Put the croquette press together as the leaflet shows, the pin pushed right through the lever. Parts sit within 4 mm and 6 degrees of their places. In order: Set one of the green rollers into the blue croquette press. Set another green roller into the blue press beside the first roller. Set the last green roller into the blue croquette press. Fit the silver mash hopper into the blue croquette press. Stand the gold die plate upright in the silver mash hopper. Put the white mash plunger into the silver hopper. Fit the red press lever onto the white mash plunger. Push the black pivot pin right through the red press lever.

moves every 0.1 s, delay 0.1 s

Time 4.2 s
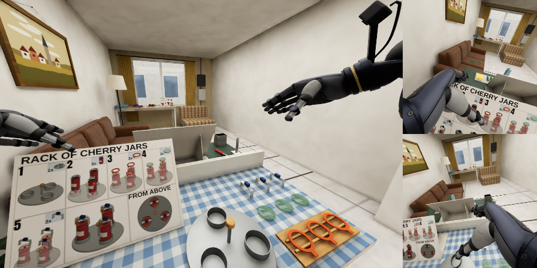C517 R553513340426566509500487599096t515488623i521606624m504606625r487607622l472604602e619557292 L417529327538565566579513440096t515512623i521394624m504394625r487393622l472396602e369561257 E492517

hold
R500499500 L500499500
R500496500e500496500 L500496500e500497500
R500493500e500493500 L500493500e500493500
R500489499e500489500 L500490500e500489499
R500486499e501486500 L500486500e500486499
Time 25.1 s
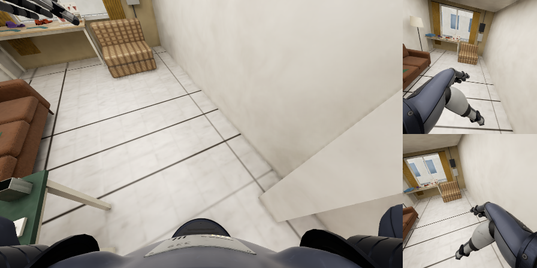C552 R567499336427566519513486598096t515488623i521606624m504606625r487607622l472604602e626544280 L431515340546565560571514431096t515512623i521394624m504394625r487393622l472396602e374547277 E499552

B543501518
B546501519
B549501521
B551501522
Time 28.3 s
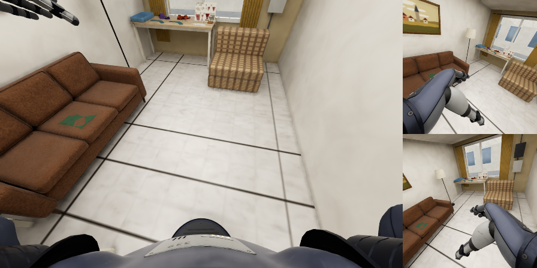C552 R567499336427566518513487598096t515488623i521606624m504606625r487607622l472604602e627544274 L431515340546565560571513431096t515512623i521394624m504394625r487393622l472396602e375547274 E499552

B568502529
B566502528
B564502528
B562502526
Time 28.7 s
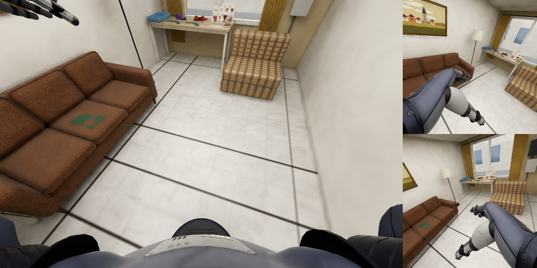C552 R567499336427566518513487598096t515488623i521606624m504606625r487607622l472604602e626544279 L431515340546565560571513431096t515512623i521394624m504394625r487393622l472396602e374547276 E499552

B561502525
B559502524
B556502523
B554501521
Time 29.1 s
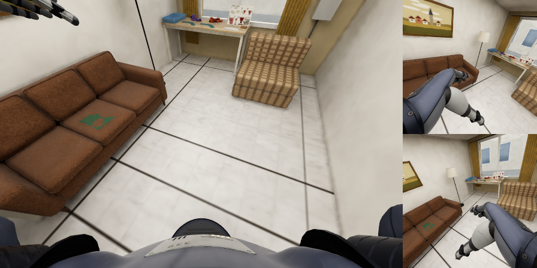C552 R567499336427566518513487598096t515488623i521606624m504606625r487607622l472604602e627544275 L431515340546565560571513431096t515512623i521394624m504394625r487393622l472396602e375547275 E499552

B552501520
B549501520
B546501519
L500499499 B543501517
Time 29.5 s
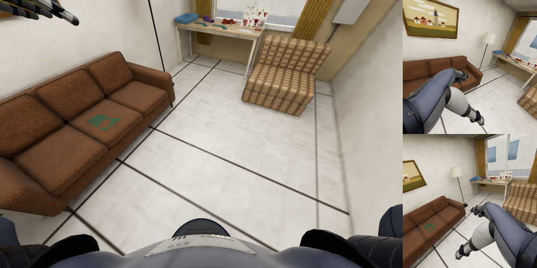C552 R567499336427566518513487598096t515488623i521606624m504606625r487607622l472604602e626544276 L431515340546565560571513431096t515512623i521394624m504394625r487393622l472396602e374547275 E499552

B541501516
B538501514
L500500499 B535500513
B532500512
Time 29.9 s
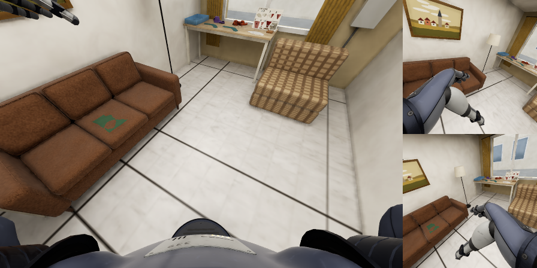C552 R567499336427566518513487598096t515488623i521606624m504606625r487607622l472604602e626544277 L431515340546565560571513431096t515512623i521394624m504394625r487393622l472396602e375547275 E499552

B529500511
B525500511
B522500509
B519500508
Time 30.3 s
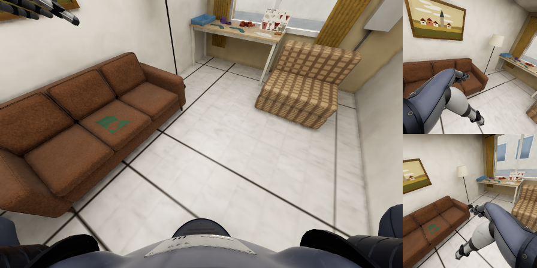C552 R567499336427566518513487598096t515488623i521606624m504606625r487607622l472604602e626544277 L431515340546565560571513431096t515512623i521394624m504394625r487393622l472396602e374547276 E499552

B516500507
B512500507
B509500505
B506500504
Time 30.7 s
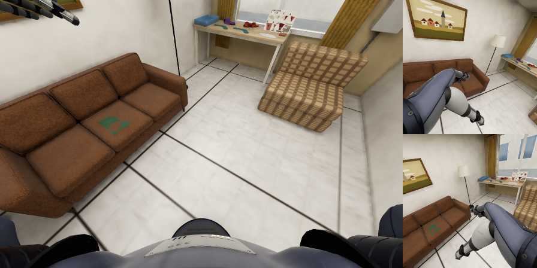C552 R567499336427566518513487598096t515488623i521606624m504606625r487607622l472604602e626544278 L431515340546565560571513431096t515512623i521394624m504394625r487393622l472396602e374547276 E499552

hold
B502500505
B505500509
R500500500 B510500515
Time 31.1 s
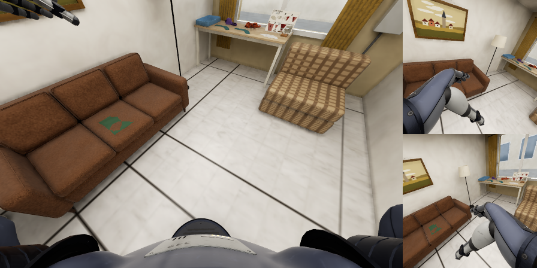C552 R567499336427566519513486598096t515488623i521606624m504606625r487607622l472604602e626544279 L431515340546565560571514431096t515512623i521394624m504394625r487393622l472396602e374547278 E499552

B515500521
B519501526
R498501504 B523501532
B527501536
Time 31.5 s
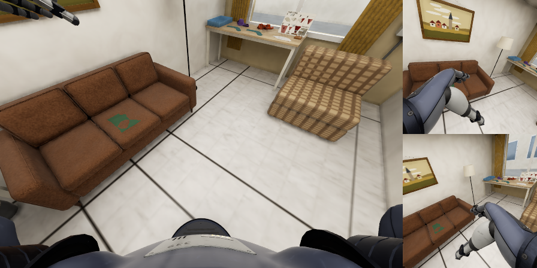C552 R567499336427566519513486598096t515488623i521606624m504606625r487607622l472604602e627544276 L431515340546565560571514431096t515512623i521394624m504394625r487393622l472396602e375547277 E499552

L499500499 B530501541
L499500500 B534501547
B538502553
L498501502 B541502559
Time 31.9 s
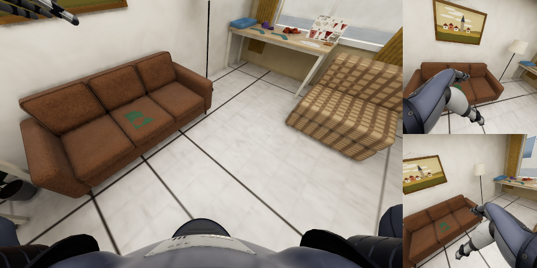C552 R567499336427566519513486598096t515488623i521606624m504606625r487607622l472604602e627544276 L431515340546565560571514431096t515512623i521394624m504394625r487393622l472396602e375547278 E499552

B544503563
R497500501 B547503566
B549503569
B551504572
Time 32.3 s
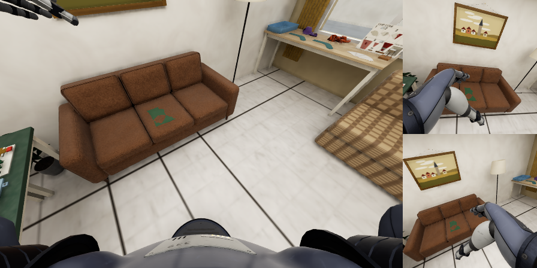C552 R567499336427566518513487598096t515488623i521606624m504606625r487607622l472604602e627544274 L430515340546565560571514431096t515512623i521394624m504394625r487393622l472396602e375547277 E499552

B554504577
L498500500 B556504578
B557504580
B557505583
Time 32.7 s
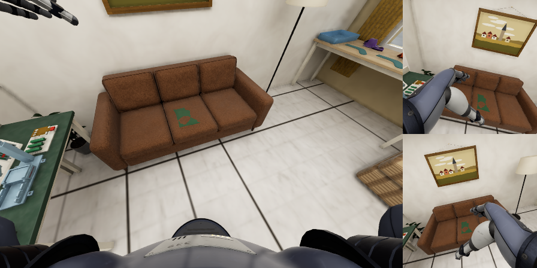C552 R567499336427566519513487598096t515488623i521606624m504606625r487607622l472604602e627544273 L430515340546565560571514431096t515512623i521394624m504394625r487393622l472396602e375547277 E499552

B558505584
R497499499 L497500498 B559505582
B559505582
B559505583
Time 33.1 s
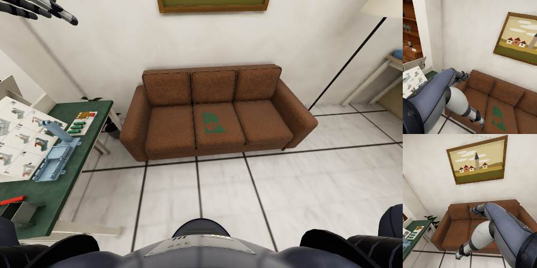C552 R567499336427566518513487598096t515488623i521606624m504606625r487607622l472604602e628544272 L430515340546565560571514431096t515512623i521394624m504394625r487393622l472396602e376547277 E499552

B558505582
B557505581
B556505579
B555505576
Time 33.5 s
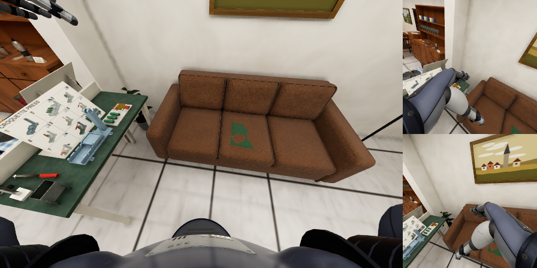C552 R567499336427566518513487598096t515488623i521606624m504606625r487607622l472604602e627544272 L430515340546565560571513431096t515512623i521394624m504394625r487393622l472396602e375547277 E499552

B553505573
B551504570
B548504565
B545504562
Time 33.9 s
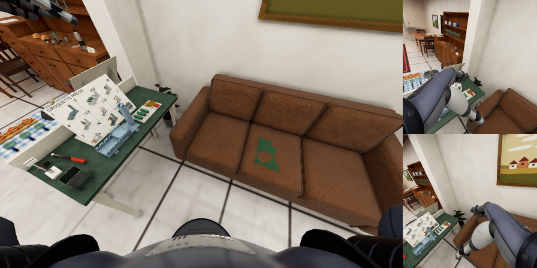C552 R567499336427566518513487598096t515488623i521606624m504606625r487607622l472604602e627544273 L430515340546565560571513431096t515512623i521394624m504394625r487393622l472396602e375547277 E499552

B543503557
R499499497 L499500498 B540503551
L501500499 B536502547
L501499499 B532502542
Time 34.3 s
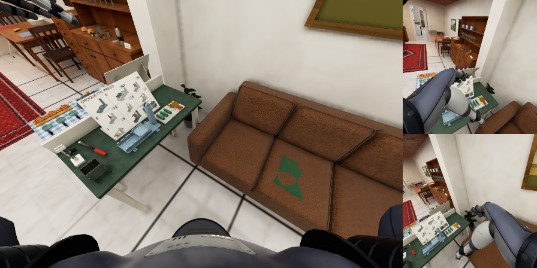C552 R567499336427566518513487598096t515488623i521606624m504606625r487607622l472604602e627544275 L430515340546565560571513431096t515512623i521394624m504394625r487393622l472396602e375547277 E499552

R501499497 B529502536
B525501530
B521501523
L501500499 B517501519
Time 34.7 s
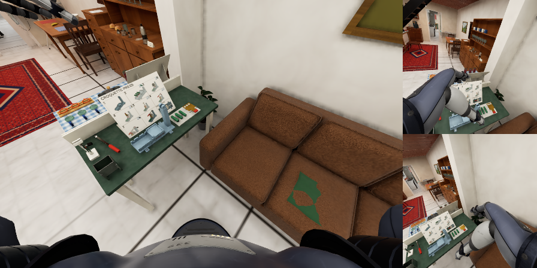C552 R567499336427566518513487598096t515488623i521606624m504606625r487607622l472604602e627544277 L430515340546565560571513431096t515512623i521394624m504394625r487393622l472396602e375547276 E499552

B513501515
R502499498 L502499499 B508501509
B504501505
hold
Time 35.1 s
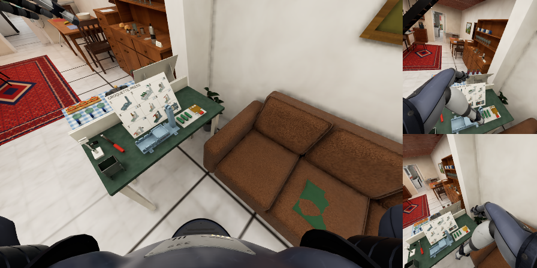C552 R567499336427566518513487598096t515488623i521606624m504606625r487607622l472604602e626544279 L431515340546565560571513431096t515512623i521394624m504394625r487393622l472396602e374547276 E499552

hold
hold
hold
hold
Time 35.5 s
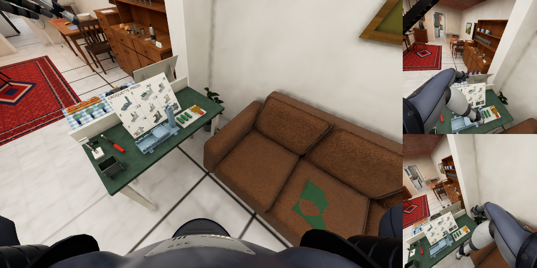C552 R567499336427566519513486598096t515488623i521606624m504606625r487607622l472604602e626544280 L431515341546565560571514431096t515512623i521394624m504394625r487393622l472396602e374547277 E499552

hold
hold
hold
B501500501
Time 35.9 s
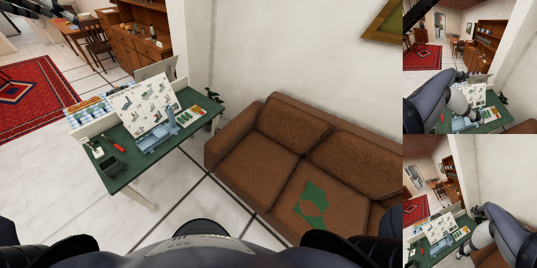C552 R567499336427566519513486598096t515488623i521606624m504606625r487607622l472604602e626544279 L431515340546565560571513431096t515512623i521394624m504394625r487393622l472396602e374547277 E499552

B506500507
B515500517
B525501527
R496502507 B535501534
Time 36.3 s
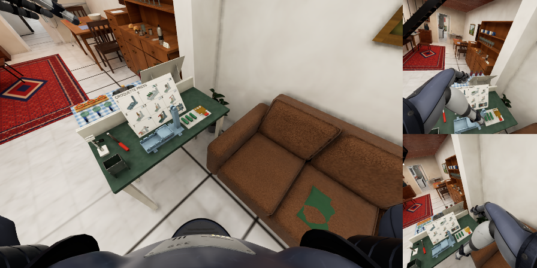C552 R567499336427566519513486598096t515488623i521606624m504606625r487607622l472604602e626544278 L431515341546565561571514431096t515512623i521394624m504394625r487393622l472396602e375547279 E499552

L497503506 B543501541
B550501551
L499500501 B555502560
R498499500 B559502567
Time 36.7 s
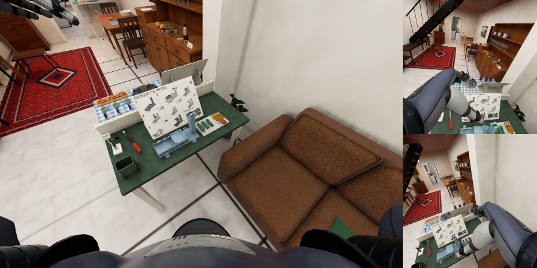C552 R567499336427566519513486598096t515488623i521606624m504606625r487607622l472604602e627544273 L431515340546565560571514431096t515512623i521394624m504394625r487393622l472396602e375547277 E499552

B561503571
B562503574
R497500501 L497501500 B562503574
B559503571
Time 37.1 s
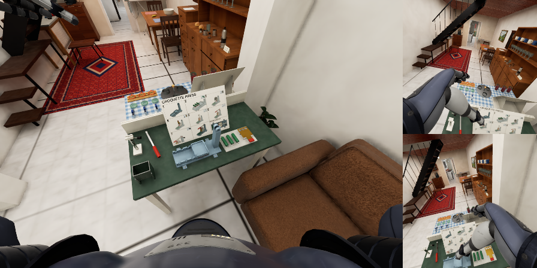C552 R567499336427566518513487598096t515488623i521606624m504606625r487607622l472604602e627543273 L430515340546565560571513431096t515512623i521394624m504394625r487393622l472396602e376547277 E499552

B554503567
B549502560
B542501550
R501499496 L501499497 B533501541
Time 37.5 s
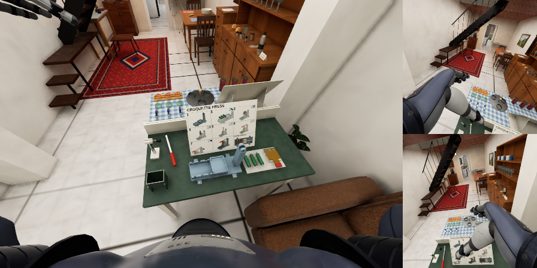C552 R567499336427566518513487598096t515488623i521606624m504606625r487607622l472604602e627543274 L430515340546565560571513431096t515512623i521394624m504394625r487393622l472396602e375547276 E499552

B524500532
L502498496 B514500519
R502498495
R503498494 L502498496
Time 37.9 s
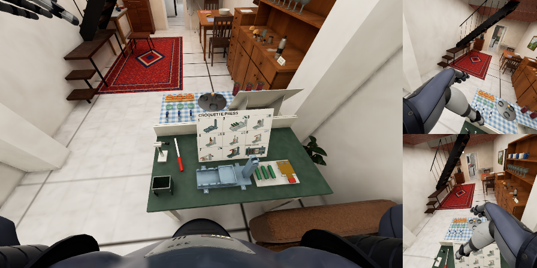C552 R567499336427566518513487598096t515488623i521606624m504606625r487607622l472604602e626543278 L431516340546565560571513431096t515512623i521394624m504394625r487393622l472396602e375547276 E499552

hold
hold
hold
hold
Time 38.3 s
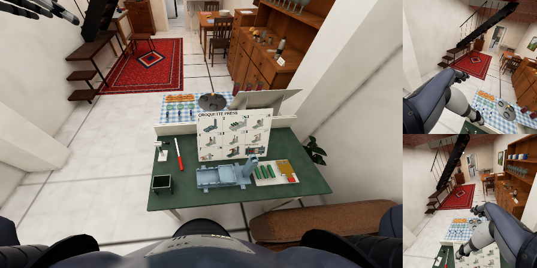C552 R567499336427566519513486598096t515488623i521606624m504606625r487607622l472604602e626544280 L431515341546565560571514431096t515512623i521394624m504394625r487393622l472396602e374547278 E499552

hold
hold
hold
hold
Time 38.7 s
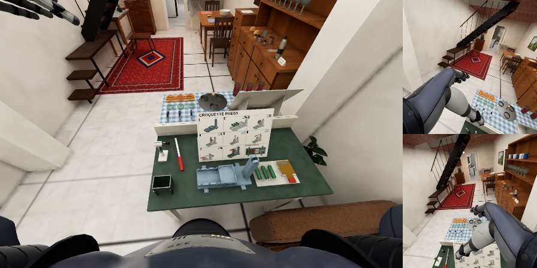C552 R567499336427566519513486598096t515488623i521606624m504606625r487607622l472604602e626544279 L431515341546565560571513431096t515512623i521394624m504394625r487393622l472396602e374547277 E499552

hold
Ri499500500m500490500r500497501
Ri497500500m500466493r500476499l501488505
Ri495500500m501446471r501442481l504457504
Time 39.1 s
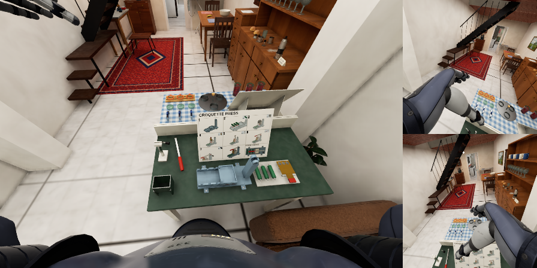C552 R567499336427566519513487598096t515488623i520606624m504599625r487604622l472604603e626544279 L431515341546565560571513431096t515512623i521394624m504394625r487393622l472396602e374547277 E499552

Ri495500500m502453457r502442455l507438480
Rm501476463r502465452l505453456
Rr501491470l502481458
Rm501498493r501499490l501499480
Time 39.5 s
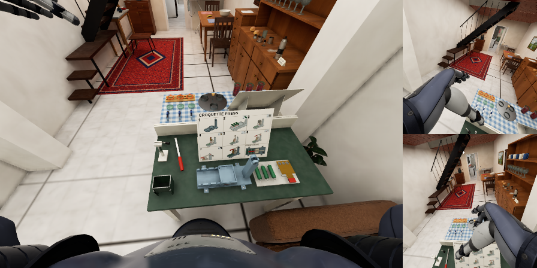C552 R567499336427566519513486598072t515488623i515605624m506544581r489540575l478538573e626544280 L431515341546565560571513431096t515512623i521394624m504394625r487393622l472396602e374547277 E499552

Rm501499495l500501493
Rr500500498l500501497
Rm500500498r500501496l500500497
hold
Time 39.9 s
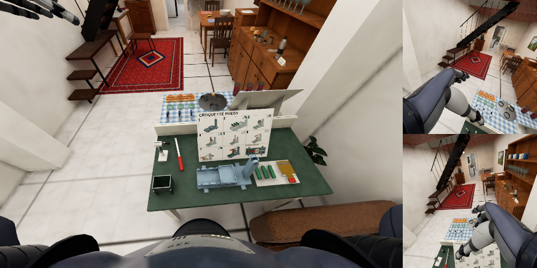C552 R567499336427566519513486598072t515488623i515605624m507543575r490540569l478539560e626544279 L431515341546565560571513431096t515512623i521394624m504394625r487393622l472396602e374547277 E499552

Rr500500498
Rr500500499
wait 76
R500505503500498499500t500506502i500488502
R501512508500496497500t500512502i500483502
